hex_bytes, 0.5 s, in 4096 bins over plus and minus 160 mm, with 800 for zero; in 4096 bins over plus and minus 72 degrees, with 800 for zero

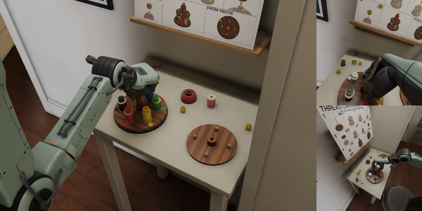R -121 698 776, -18 95 25, 74 -4 68, 15, tips 19 38 148, 31 73 150, 7 72 149, -14 51 68. Camera 800, -5 70 71, 100 8 0

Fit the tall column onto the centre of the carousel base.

801804815800800800D6280071283B81A89282C7FE882828800800800
